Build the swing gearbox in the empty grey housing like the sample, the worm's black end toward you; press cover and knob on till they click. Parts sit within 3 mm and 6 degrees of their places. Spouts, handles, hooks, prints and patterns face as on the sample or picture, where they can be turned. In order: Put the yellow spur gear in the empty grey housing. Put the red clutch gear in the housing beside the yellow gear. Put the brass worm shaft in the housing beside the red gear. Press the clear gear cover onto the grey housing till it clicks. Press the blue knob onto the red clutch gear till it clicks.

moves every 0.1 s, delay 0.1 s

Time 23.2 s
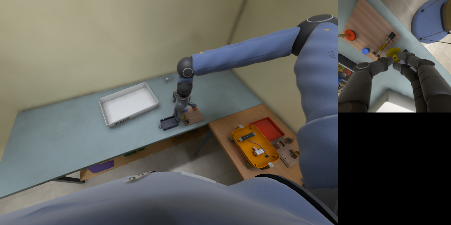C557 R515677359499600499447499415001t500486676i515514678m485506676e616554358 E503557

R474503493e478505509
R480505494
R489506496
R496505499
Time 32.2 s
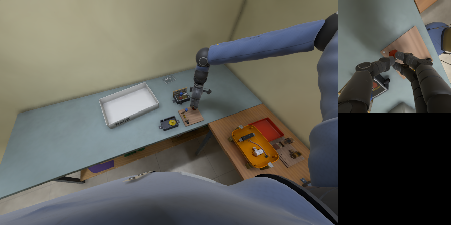C557 R545681383502600491468492405000t500490676i515510678m485505676e630546350 E503557

R491477494500498500500e496486501
R483478489499497500500e491490504
R472484483499494499500e482493510
R463492477499491499500e476497514
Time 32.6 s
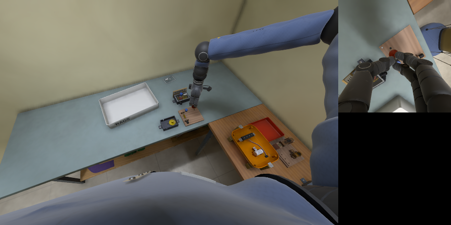C557 R541672381502600491471492405000t500490676i515510678m485505676e629539351 E503557

R458496474499489500500e470501516
R456498472499489500500e467502517
R455498471499490500500
R455499471499489500500
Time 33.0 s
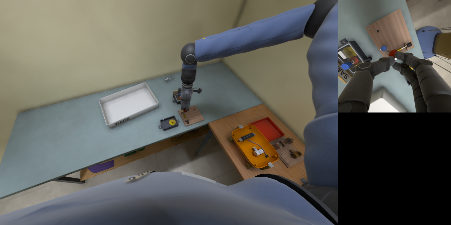C557 R524670370504600491486492401000t500490676i515510678m485505676e615538358 E503557

R456499472499489500500
R457500473499490500500e460504514
R464502477499491500500e464505511
R472505482499492500500e472508508
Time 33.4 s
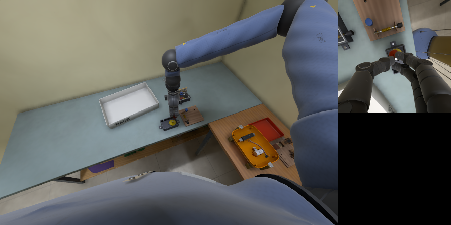C557 R505671358506599491502490400000t500490676i515510678m485505676e597540365 E503557

R481513487e483512506
R489519492
R495516496500500501500
R498510498
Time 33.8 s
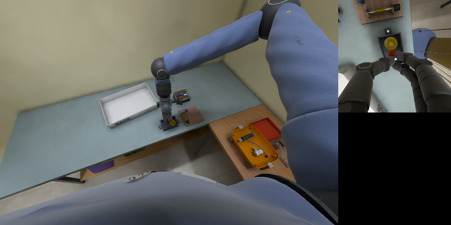C557 R496677352507599490509489401000t500490676i515510678m485505676e587545369 E503557

R499504499
hold
hold
hold
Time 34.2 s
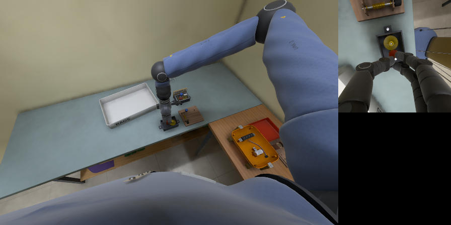C557 R496680352506599490510489401000t500490676i515510678m485505676e586548369 E503557

R499500500500500499500
R499502500
R499503500
R499503500
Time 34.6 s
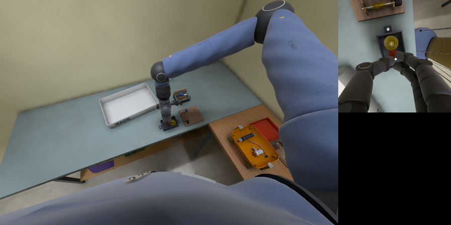C557 R496681352507599490510489401000t500490676i515510678m485505676e586548369 E503557

R499502499
R499502499
R499502499
R499502499
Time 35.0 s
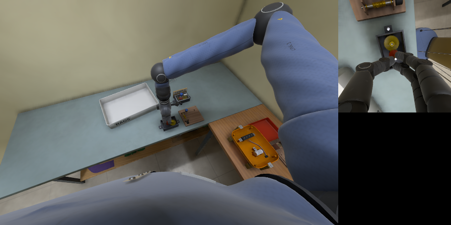C557 R496683352507599490510489401000t500490676i515510678m485505676e586549369 E503557

R499503499
R499503499
R499502498
hold
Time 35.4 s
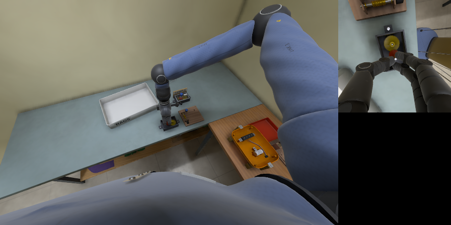C557 R496684352507599490510489401000t500490676i515510678m485505676e585551369 E503557

R499499499
hold
Rt500505498i500492497
Rt500502499i500497499m500499500
Rt500499500i500501500m500501500
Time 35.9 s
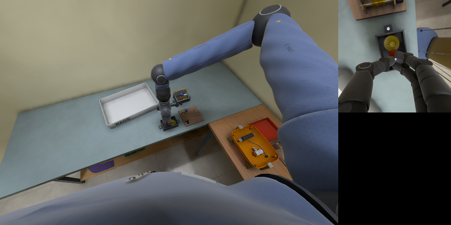C557 R496684352507599490510489401000t500490676i515510678m485505676e585551369 E503557

Rt500498500i500502500m500503500
Rt500497500i500503500m500504500
Rt500496500i500504500m500505500
Rt500493500i500506499m500508501
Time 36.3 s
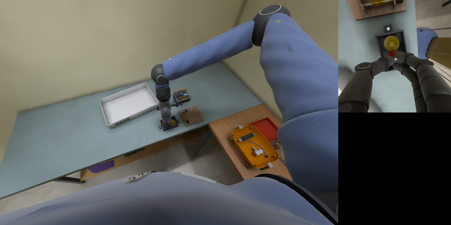C557 R496684352507599490510489401000t500488676i515512678m485507676e585551369 E503557

Rt500495501i500505500m500508502
Ri500503500
Rm500504501
hold
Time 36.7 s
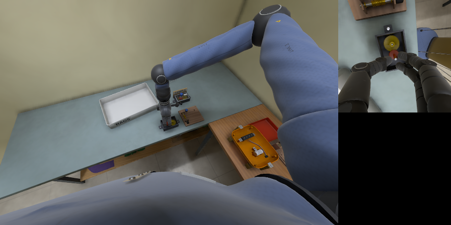C557 R496684352507599490510489401012t500482676i515518678m485515677e585551369 E503557

hold
R499495499t500492500i500508500m500509500
R499491499t500483500i500516500m500517500
R500487500t500476500i500523500m500524501
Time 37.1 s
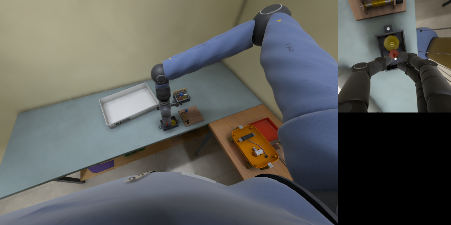C557 R496683352507599490510489401021t500478677i515521678m485521678e585551369 E503557

R503485500501499499500t500473500i500527500m500527501
R510486503501497500500t500473500i500528500m500528500
R517491507501495501500t500479500i500522500m500522500e522488495
R527498511502491502500m500513499
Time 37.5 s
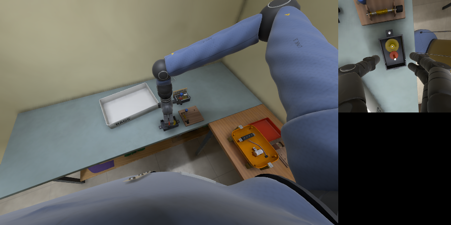C557 R499678354507599491513490401084t500446677i515552679m485552679e588546368 E503557

R535503514502487503500
R540505516502486503500
R542506517503486503500m500501500
R537507514503487503500e542498483
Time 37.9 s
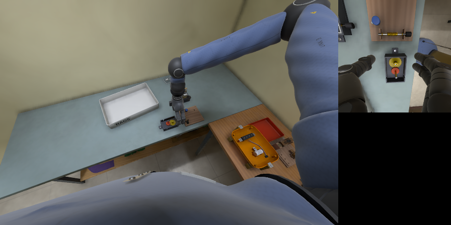C557 R515679361504600495532494405101t500438677i515561678m485561678e604543363 E503557

R530506512503489503500e536498484
R523507509502492502500
R517508507501496501500
R508509503
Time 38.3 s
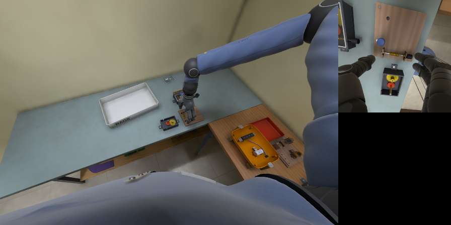C557 R528683366500600499546499411102t500437677i515561678m485561678e619542357 E503557

R502507500
R499503499
hold
hold
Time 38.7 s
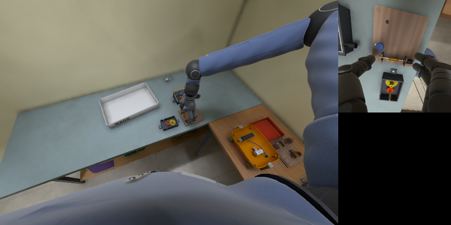C557 R529685367500600499546499411102t500437677i515561678m485561678e621545356 E503557

R499499499
R499501499
R499503499
R499503499
R499503500
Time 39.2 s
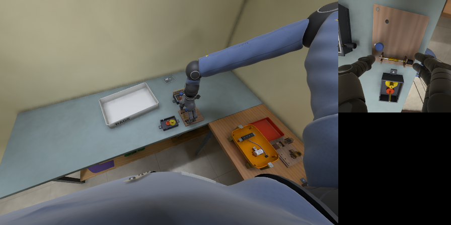C557 R529687367500600499546499411102t500437677i515561678m485561678e621545356 E503557

R499504500
R499504499
R499503498
R499504497
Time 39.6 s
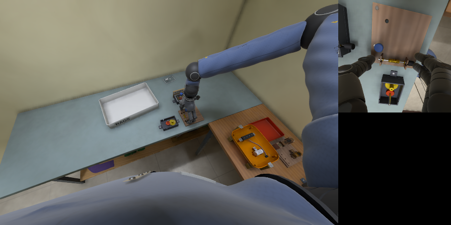C557 R530689367500600499546499411102t500437677i515561678m485562678e621547356 E503557

R499504498
R499503499
R499502499
hold
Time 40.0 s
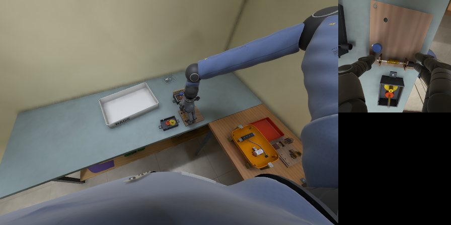C557 R530690366500600498546498411103t500437677i515561678m485564678e621548356 E503557

Rm500497501
Rm500496501
Rt500510500m500501500
Rt500512501m500491501
Rt500512501
Rt500511500
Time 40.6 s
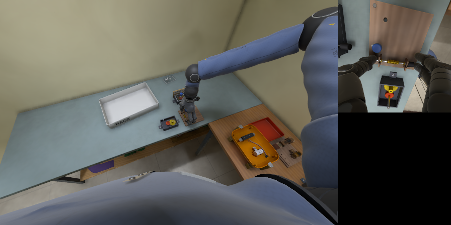C557 R530691366500600499546499411097t500443677i515561678m485564678e621549356 E503557

Rt500512500
hold
Rt500512500
hold
Rt500512500
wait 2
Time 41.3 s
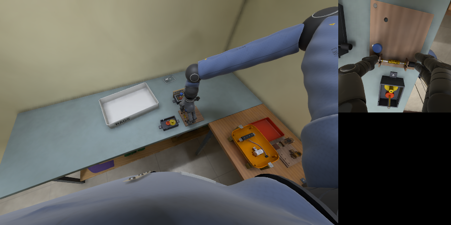C557 R529691366500600499546499411095t500446679i515561678m485566678e621549356 E503557

R499495499
R499491500
R499486500
R499482499e500485499
R496477498e500483499
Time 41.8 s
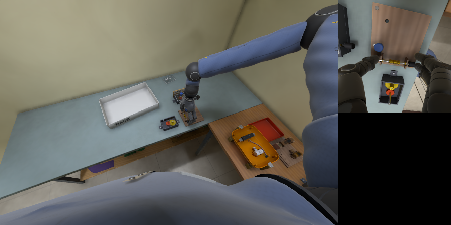C557 R529687366500600499546499411095t500447679i515561678m485567678e621546356 E503557

R491474496
R483476492500500499500
R474481488
R464489484499500499500
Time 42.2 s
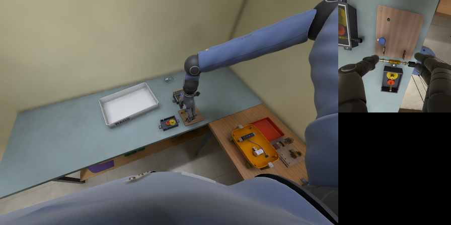C557 R526677365500600499546499411094t500447679i515561678m485567678e619539357 E503557

R457495481
R454498479498499500500e459504516
R456500480e459505514
R463502483499500500500e465509511
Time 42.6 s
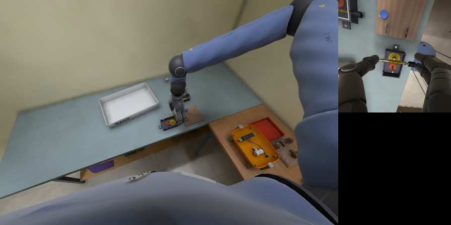C557 R508674357501600498547497412094t500448679i515561678m485567678e602539364 E503557

R472506486e472512508
R482513491e482515505
R489519494500500500500e489516504
R495516497e496513502
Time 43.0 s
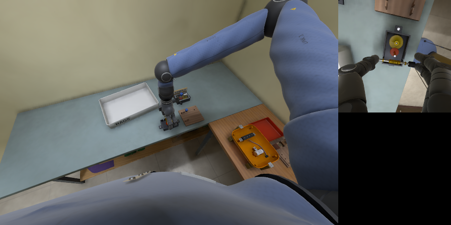C557 R496678352502600497546496411094t500448679i515561678m485567678e589543368 E503557

R498509499e500510500
R499505498e503507500
hold
hold
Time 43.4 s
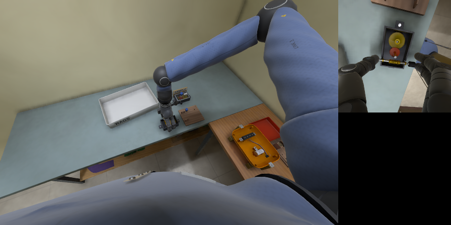C557 R494683351502600497547496412094t500448679i515561678m485567678e587548368 E503557

hold
hold
R499500500
R498502500499500500500
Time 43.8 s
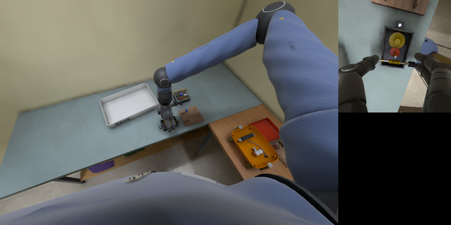C557 R494685351502600497547496412094t500448679i515561678m485567678e587549369 E503557

R498503500
R499503499
R499502499500500499500
R499502499
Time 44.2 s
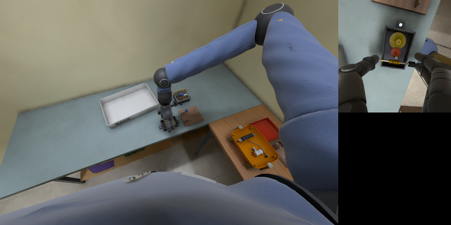C557 R494686351502600496547496412094t500448679i515561678m485567678e587550369 E503557

R499502499
R499501499
R499502499
R499503499
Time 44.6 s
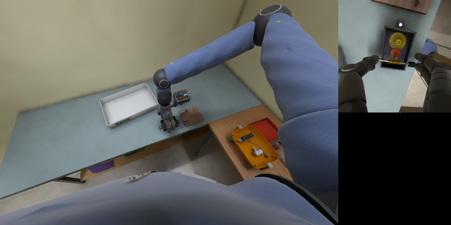C557 R494687351502600496546495412094t500448679i515561678m485567678e586551369 E503557

R499503499
R499503500
R499504500
R499504499
